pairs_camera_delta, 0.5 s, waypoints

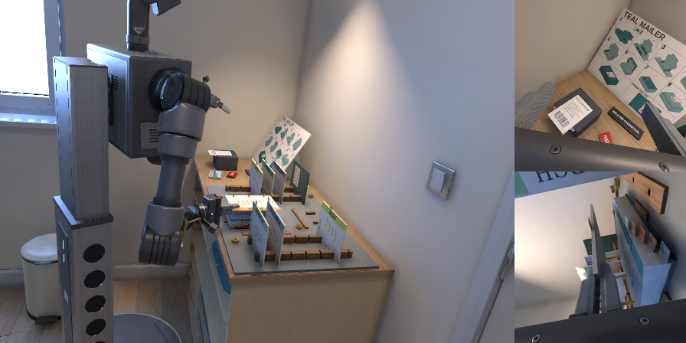R -78 129 1346, 82 -9 57, -10 95 29, 4. L -181 -292 1772, 47 29 83, 79 27 -55, 110. Base. Camera 652, 12 -94 -33

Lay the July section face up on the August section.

R: position x=-3 y=+14 z=+6 rotation rx=-6.4 ry=-0.2 rz=-1.8 grip=-4 | base forward=+0 left=+0 turn_left=+0.0
